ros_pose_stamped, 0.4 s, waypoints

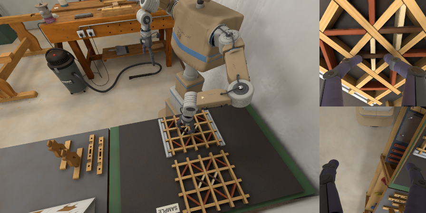R 345 -24 339, 0 0 -100, 0 100 0, 126, tips 0 -74 146, 0 74 147. L 316 412 58, 0 -1 -100, -51 86 -1, 41, tips 0 29 146, 0 -28 146. Base. Camera 627 752 881, -24 -56 -79, -90 44 -4
right_pose: {position: {x: 0.3447, y: -0.0236, z: 0.3386}, orientation: {x: 0.000, y: -1.000, z: 0.001, w: 0.001}}
right_gripper: {position: 0.1261}
right_thumb: {thumb_x: 0.0000, thumb_y: -0.0744, thumb_z: 0.1461}
right_index: {index_x: 0.0000, index_y: 0.0737, index_z: 0.1467}
left_pose: {position: {x: 0.3160, y: 0.4115, z: 0.0579}, orientation: {x: -0.263, y: 0.965, z: -0.004, w: 0.001}}
left_gripper: {position: 0.0411}
left_thumb: {thumb_x: 0.0000, thumb_y: 0.0295, thumb_z: 0.1459}
left_index: {index_x: 0.0000, index_y: -0.0283, index_z: 0.1455}
base: {forward: 0.0000, left: 0.0000, turn_left: 0.000}

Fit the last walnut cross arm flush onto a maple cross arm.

right_pose: {position: {x: 0.3450, y: -0.0235, z: 0.3389}, orientation: {x: 0.000, y: -1.000, z: 0.001, w: 0.001}}
right_index: {index_x: 0.0000, index_y: 0.0736, index_z: 0.1467}
left_pose: {position: {x: 0.3159, y: 0.4127, z: 0.0676}, orientation: {x: -0.261, y: 0.965, z: -0.003, w: 0.000}}
left_gripper: {position: 0.0421}
left_thumb: {thumb_x: 0.0000, thumb_y: 0.0293, thumb_z: 0.1461}
left_index: {index_x: 0.0000, index_y: -0.0296, index_z: 0.1477}
base: {forward: -0.0002, left: 0.0002, turn_left: 0.000}
